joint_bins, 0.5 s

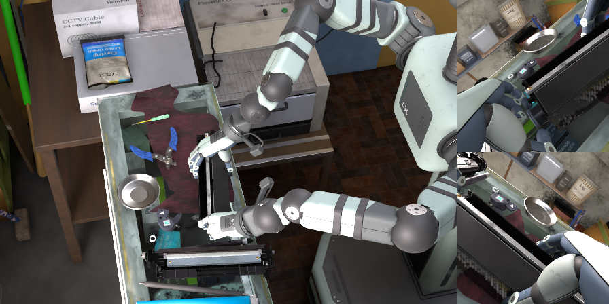R joints 121 4 57 80 50 1 3, 613 11 34, 4 24 -97, 99 -16 0, 65, tips 12 0 105, 17 77 105, 4 78 105, -10 78 102. L joints 117 37 57 85 35 -11 -38, 621 154 22, -7 -32 -94, -98 19 1, 22, tips 14 -15 90, 13 -64 91, 5 -37 63, -8 -34 56. Torso joints 705. Camera 829 1008 1500, -15 -58 -80, -98 21 2

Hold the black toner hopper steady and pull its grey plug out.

128 128 128 128 128 128 128 161 128 128 128 128 128 128 128 128 128 128 128 128 128 128 128 128 128 128 128 44 128 124 128 128 134 128 128 128 128 128 128 128 128
